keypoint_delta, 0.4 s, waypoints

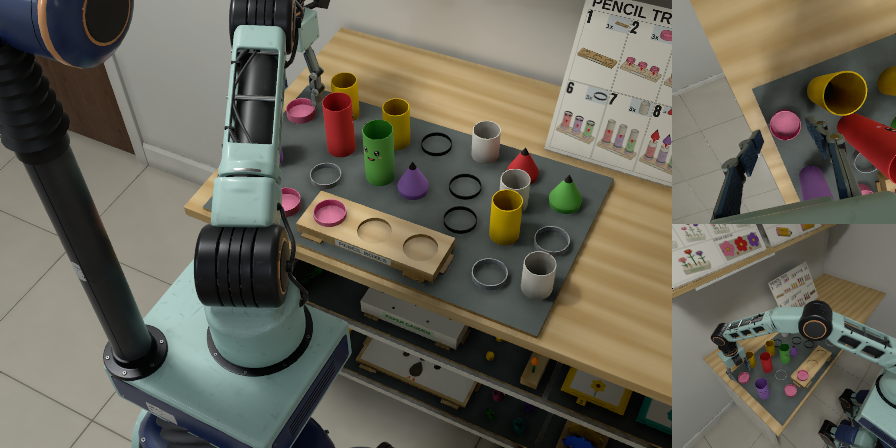R -164 1117 1368, 0 100 -1, 82 0 -57, 75. Base. Camera 1189, -6 74 67, 100 8 0

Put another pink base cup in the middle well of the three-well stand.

R500534496
